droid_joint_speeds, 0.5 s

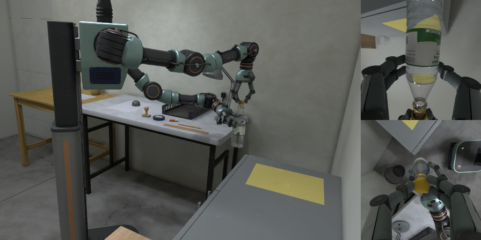R joints 75 -16 31 -5 -106 -165, 680 -69 1066, 0 0 -100, -100 0 0, 23, tips 0 -21 145, 12 18 146, -12 21 146. L joints 38 -10 49 -113 64 4, 677 -67 952, 32 -91 -26, 94 33 -1, 51, tips 0 36 145, 12 -32 146, -12 -32 145. Torso joints 747. Camera 30 -1219 1342, 28 92 -29, 96 -27 5

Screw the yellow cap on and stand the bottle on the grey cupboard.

[-0.04, 0.00, 0.01, -0.01, 0.03, 0.00, 0.94, 0.000, 0.000, 0.000, 0.000, 0.000, 0.000, 0.000, 0.000, 0.000, 0.00, 0.00, 0.00, 0.00, 0.00, 0.00, 0.71, 0.000, 0.000, 0.000, 0.000, 0.000, 0.000, 0.000, 0.000, 0.000, 0.000]
